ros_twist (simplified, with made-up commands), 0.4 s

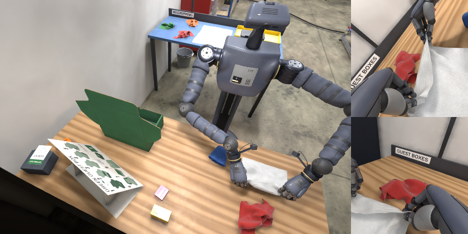R 585 135 73, -1 51 -86, 98 16 9, 0, tips 16 46 123, 23 54 127, 2 47 125, -12 47 122, -27 49 110. L 568 316 58, 7 -6 -100, -76 65 -9, 0, tips 15 -39 125, 21 -52 126, 2 -50 127, -13 -47 122, -28 -49 109. Base. Camera 1003 -134 962, -62 -18 -76, -30 95 2

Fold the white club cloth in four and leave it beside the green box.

right_twist: {linear: {x: -0.054, y: 0.001, z: 0.013}, angular: {x: -0.02, y: -0.13, z: 0.00}}
right_gripper: {position: 0.000}
right_thumb: {thumb_x: 0.000, thumb_y: 0.000, thumb_z: 0.000}
right_index: {index_x: 0.000, index_y: 0.000, index_z: 0.000}
right_middle: {middle_x: 0.000, middle_y: 0.000, middle_z: 0.000}
right_ring: {ring_x: 0.000, ring_y: 0.000, ring_z: 0.000}
right_little: {little_x: 0.000, little_y: 0.000, little_z: 0.000}
left_twist: {linear: {x: -0.041, y: 0.001, z: 0.012}, angular: {x: -0.02, y: -0.02, z: 0.00}}
left_gripper: {position: 0.000}
left_thumb: {thumb_x: 0.000, thumb_y: 0.000, thumb_z: 0.000}
left_index: {index_x: 0.000, index_y: 0.000, index_z: 0.000}
left_middle: {middle_x: 0.000, middle_y: 0.000, middle_z: 0.000}
left_ring: {ring_x: 0.000, ring_y: 0.000, ring_z: 0.000}
left_little: {little_x: 0.000, little_y: 0.000, little_z: 0.000}
cmd_vel: {linear: {x: 0.000, y: 0.000}, angular: {z: 0.000}}
